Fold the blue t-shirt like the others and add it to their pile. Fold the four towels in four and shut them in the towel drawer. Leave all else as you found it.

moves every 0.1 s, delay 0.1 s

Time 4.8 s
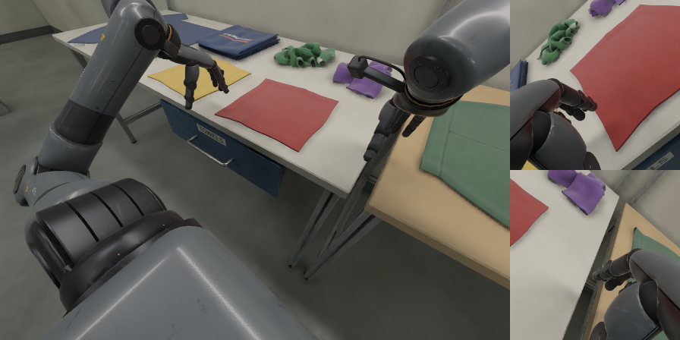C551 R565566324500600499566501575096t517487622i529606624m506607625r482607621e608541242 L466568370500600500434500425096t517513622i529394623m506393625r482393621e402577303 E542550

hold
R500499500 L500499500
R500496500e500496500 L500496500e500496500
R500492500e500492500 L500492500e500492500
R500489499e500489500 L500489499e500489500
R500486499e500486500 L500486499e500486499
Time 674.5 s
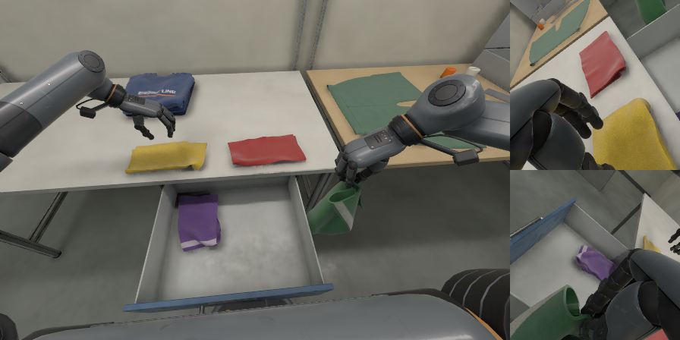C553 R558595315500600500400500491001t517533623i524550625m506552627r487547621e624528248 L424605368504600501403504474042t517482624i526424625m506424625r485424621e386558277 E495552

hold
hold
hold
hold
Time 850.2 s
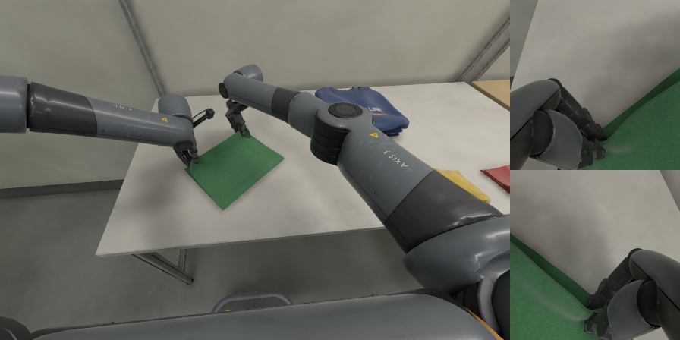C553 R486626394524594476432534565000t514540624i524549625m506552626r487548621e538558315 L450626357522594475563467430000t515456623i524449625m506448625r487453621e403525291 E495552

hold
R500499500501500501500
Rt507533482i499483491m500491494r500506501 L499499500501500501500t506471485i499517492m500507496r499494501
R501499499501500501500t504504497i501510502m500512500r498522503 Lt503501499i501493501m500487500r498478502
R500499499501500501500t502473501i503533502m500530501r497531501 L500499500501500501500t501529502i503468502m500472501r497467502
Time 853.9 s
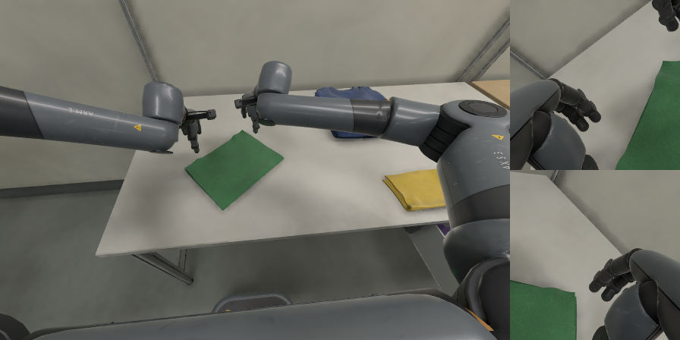C553 R498604381498600504464496593064t517506623i527587624m506587624r484587621e586553310 L455604359500600500519500402064t517494624i527413624m506413625r484413621e397516280 E495552

R502500491500504500500 L500499504500505500500m500501500
R503500486500507500500 L500500505501508499500
R504500483500509500500 L500501507501510499500e498500498
R504502480499510501500 L500502508501512499500e500500499
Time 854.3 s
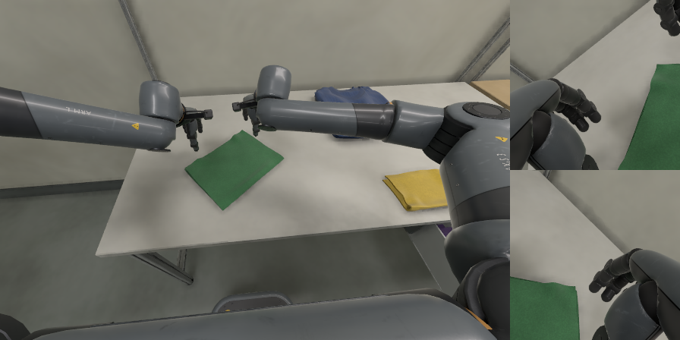C553 R499604376498600504474496596063t517507623i527586624m506587624r484586621e588554309 L455604362501600501508501400063t517493624i527414624m506413625r484414621e396516279 E495552

R504503479499510501500 L502502508501513499500
R503503479500511500500e503501498 L502502508501514499500
R502503479500511500500e500499500 L502502508501514499500
R501504480499511501500 L503504507501514499500
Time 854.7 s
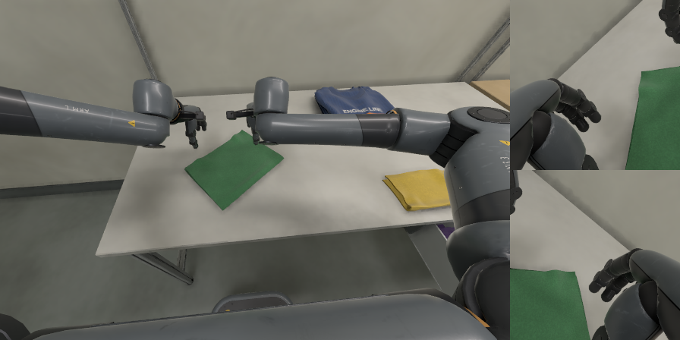C553 R500605366498600504490496599063t517507623i527586624m506587624r484586621e590555308 L456605366502600502487502401063t517493624i527414624m506413625r484414621e396517279 E495552

R501504482499511501500 L503504506501514499500
R500504482499512501500 L504503505501514499500
R500505483499512500500 L504504504501513499500e501503503
R500505484500512500500 L504505503500513499500e501504504
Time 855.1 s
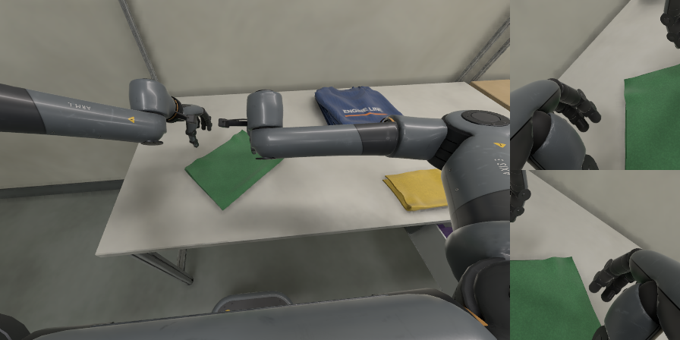C553 R501607359497600504508496600063t517507623i527586624m506587624r484586621e588557308 L457607368504600502466503406063t517493624i527414624m506413625r484414621e396517281 E495552

R499506485500512500500 L505506502500514499500e504501505
R499508486499513500500 L506506502500514500500e507500507
R498509486499514501500 L508507502500514500500e507502508
R496510486500514501500 L509509502500514500500e507505509
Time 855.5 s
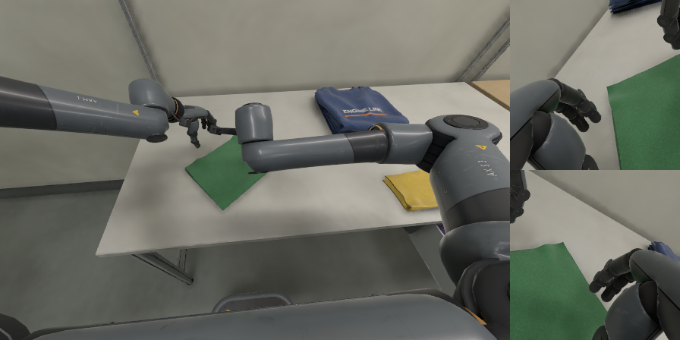C553 R500610352497600504528497596063t517507623i527586624m506587624r484586621e584561310 L460610369505600501447503415063t517493624i527414624m506413625r484414621e399518284 E495552

R494511487500514500500 L509511502500513500500e505510510
R493513488500514500500 L510512502500514500500
R493513488500513500500 L510513502500514500500
R493513490500512500500e482504505 L511513501500513500500
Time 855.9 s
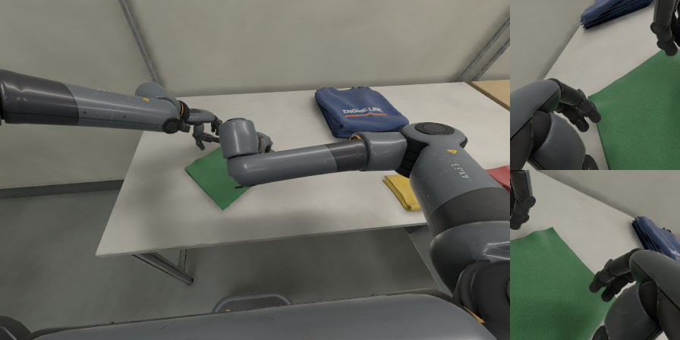C553 R498615347498600506548496588063t517507623i527586624m506587624r484586621e577567311 L465615369506600499430503428063t517493624i527414624m506413625r484414621e400525288 E495552

R493512492500511500500e482495507 L510512500500511500500
R494509494500509500500e487496505 L508509500500509500500
R496506495499506500500e490498503 L506506500500506500500
R498503497499503500500e495497502 L503503500500503500500
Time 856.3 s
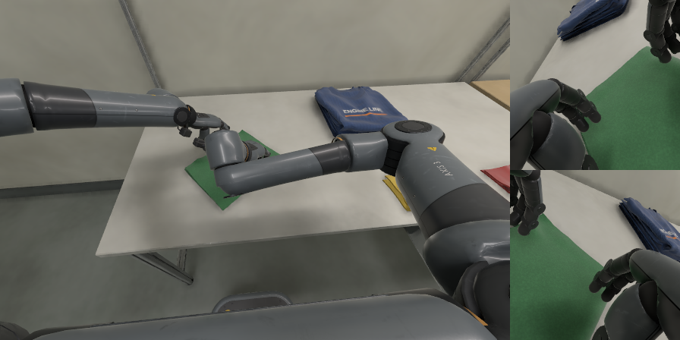C553 R495620344498600506559496580063t517507623i527586624m506587624r484586621e571565313 L469620370506600498421504439063t517493624i527414624m506413625r484414621e400532290 E495552

hold
hold
hold
R499502500 L500502500
R499504500e498494502 L500504500
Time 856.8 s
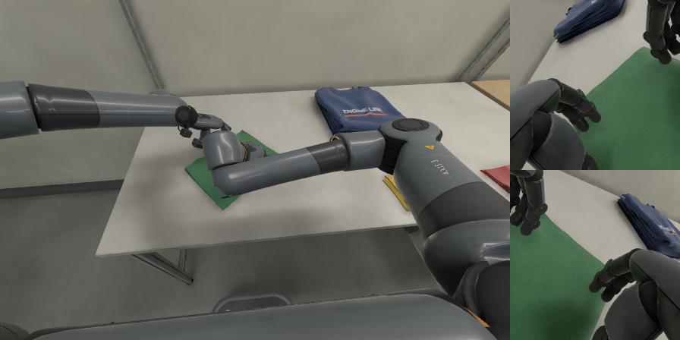C553 R495620344499600506560496580063t517507623i527586624m506587624r484586621e570565314 L469620370506600498421504439063t517493624i527414624m506413625r484414621e400533291 E495552

R500507501e499492502 L500507500
R500508501e500495501 L499508501
R499509500e498498501 L499510501
R499510500501500501500 L500510500
